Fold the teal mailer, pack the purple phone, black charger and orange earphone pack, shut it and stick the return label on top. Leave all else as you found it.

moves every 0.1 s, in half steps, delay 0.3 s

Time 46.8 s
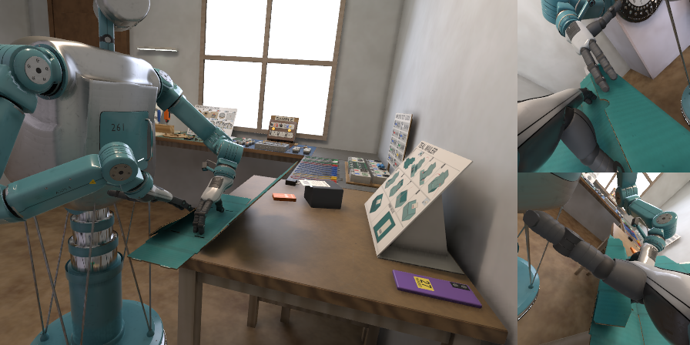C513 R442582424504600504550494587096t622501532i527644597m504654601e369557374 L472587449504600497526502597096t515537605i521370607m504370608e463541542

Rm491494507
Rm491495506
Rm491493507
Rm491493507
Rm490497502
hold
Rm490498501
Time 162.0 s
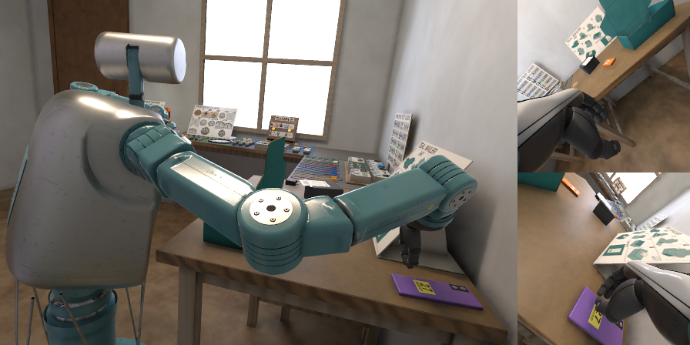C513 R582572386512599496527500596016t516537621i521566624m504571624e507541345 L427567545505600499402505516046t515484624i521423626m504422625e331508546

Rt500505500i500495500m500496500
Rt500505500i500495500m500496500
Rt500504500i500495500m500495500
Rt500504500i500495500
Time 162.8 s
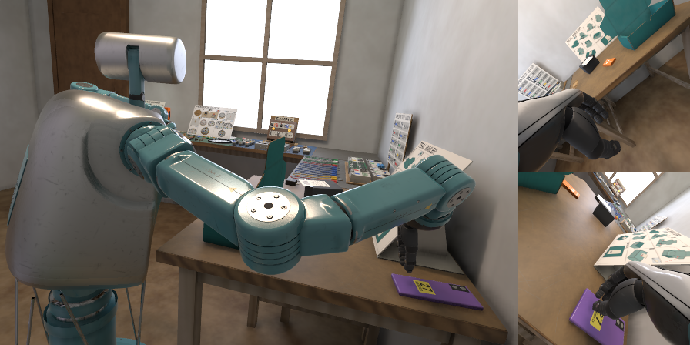C513 R582572386512599497527500596005t515539624i521557626m504561625e507541345 L427567545505600499402505516046t515484624i521423626m504422625e331508546

R516506496500498500500t500486499i500513499m500510500
R522508496t500481500i500519499m500513500
R524508497501496502500t500481500i500518500m500514500
R525506495t500481500i500518500m500516500
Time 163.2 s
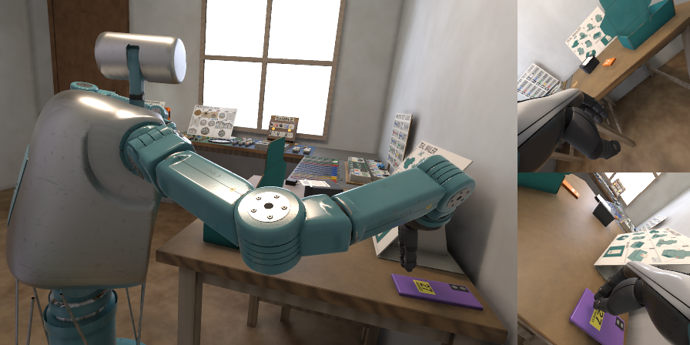C513 R583573386512599497527500596011t516535625i521559626m504562625e508542346 L427567545505600499402505516046t515484624i521423626m504422625e331508546

R526508497501496502500t500481500i500518500m500517500
R526508496t500481500i500518500m500519500
R525508495499498502500t500484500i500518500m500519500
R525508495499496502500t500486499i500510500m500515500
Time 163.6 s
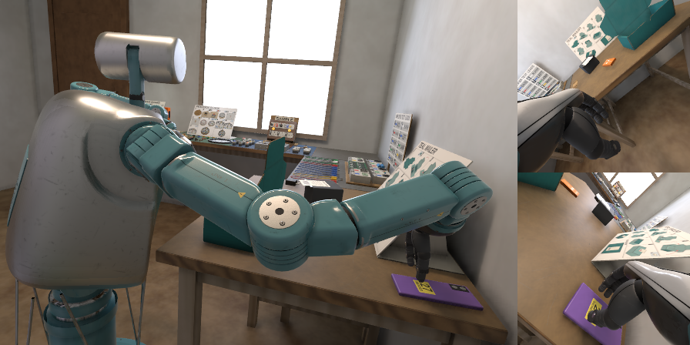C513 R588574385511599498525499597050t515514625i521580626m504578625e513544354 L427567545505600499402505516046t515484624i521423626m504422625e331508546

R524508497i500506500m500509500
R519506500500498500500i500503500
hold
hold
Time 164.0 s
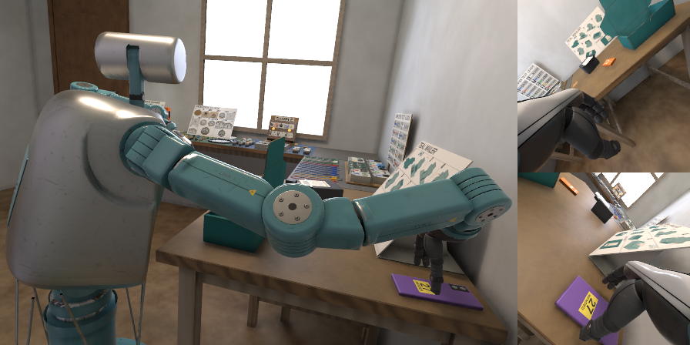C513 R593576384509600499522499598092t515493624i521600626m504600626e519542362 L427567545505600499402505516046t515484624i521423626m504422625e331508546

hold
hold
hold
hold
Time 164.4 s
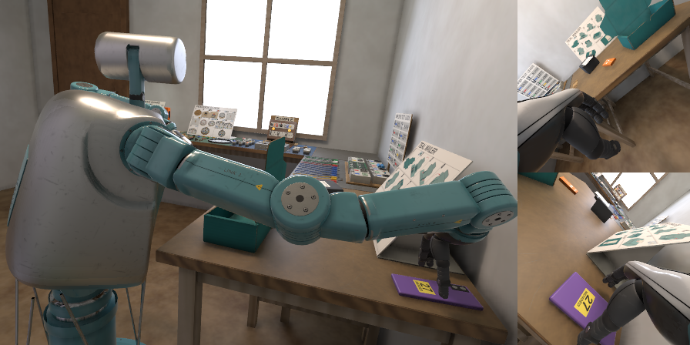C513 R595576384509600499521499598096t515491624i521601626m504603626e520541364 L427567545505600499402505516046t515484624i521423626m504422625e331508546

hold
R499518498
R499536498502500501500
R501536498
R500524500
R500512500
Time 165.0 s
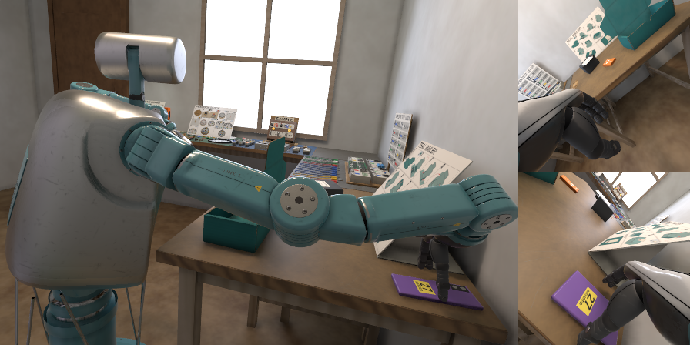C513 R595580384509600500521498598096t515491624i521601626m504603626e519542364 L427567545505600499402505516046t515484624i521423626m504422625e331508546

hold
hold
R502504501501500504500i500503499
R502506501501500509500
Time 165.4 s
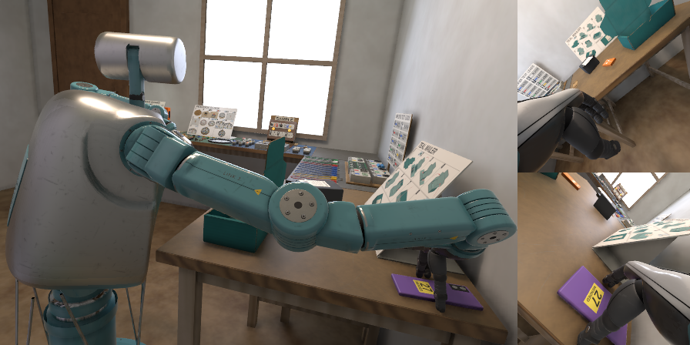C513 R595583384509600500521498598096t515491624i521601626m504603626e519544364 L427567545505600499402505516046t515484624i521423626m504422625e331508546

Ri500503499
Ri500502499
Rt500501500
hold
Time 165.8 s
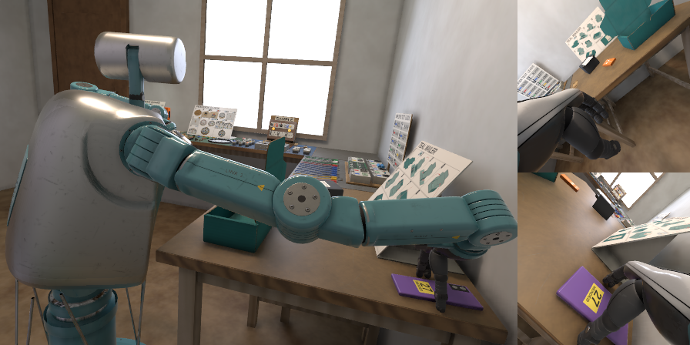C513 R595583384505600501522498598096t515490624i521601626m504602625e521541368 L427567545505600499402505516046t515484624i521423626m504422625e331508546

Ri500503499
Rt500508501i500500499m500495500
hold
Rt500508501i500500499
Rt500508501i500502499m500495500
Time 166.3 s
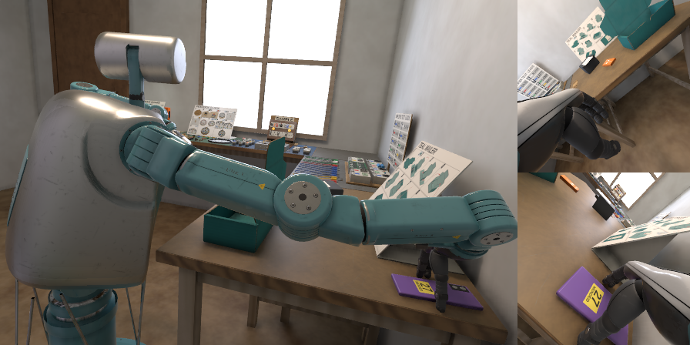C513 R595583384505600501522498598093t515492624i521598627m504601625e521541368 L427567545505600499402505516046t515484624i521423626m504422625e331508546

Rm500495500
Rt500507500i500504498m500495500
Rt500507501i500507498m500495500
Rt501508501m500495500
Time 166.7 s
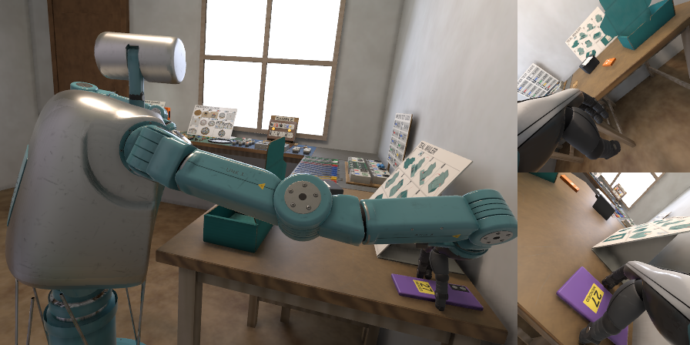C513 R595583384505600500522498598086t515495624i521596627m504595625e521541368 L427567545505600499402505516046t515484624i521423626m504422625e331508546

Rt501508501m500495500
Rm500495501
Rm500495500
Rm501500500
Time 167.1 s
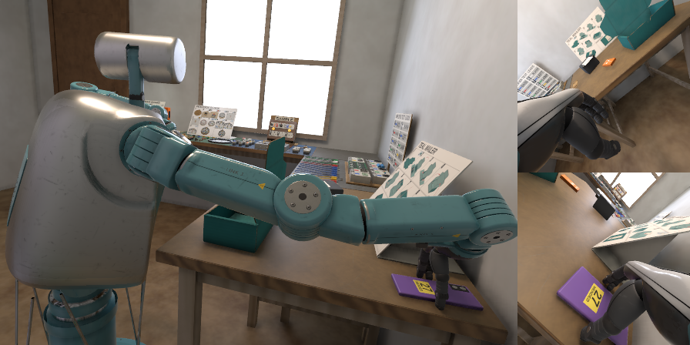C513 R595583383505600500521499598084t515497624i521601626m504591625e521541368 L427567545505600499402505516046t515484624i521423626m504422625e331508546

R500508500t500507500m500501500
hold
hold
Rt501508500
